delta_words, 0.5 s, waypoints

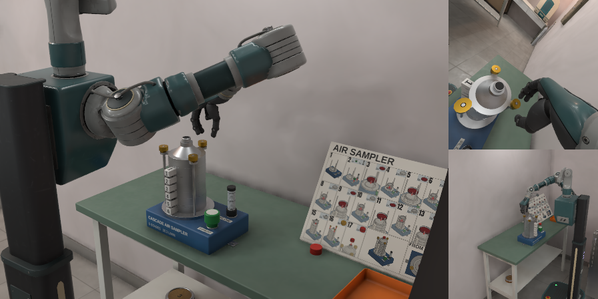R -55 482 1441, 0 100 1, -75 -1 66, 36, tips 13 22 124, 25 72 125, 6 75 125, -10 42 58, -22 41 52. Base. Camera 772, 0 35 94, 100 1 0

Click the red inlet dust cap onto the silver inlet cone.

R right 90 down 47 near 58 tipaway 0 open 10t501494501i499506500m500503500r500497506l501498506 B500500500
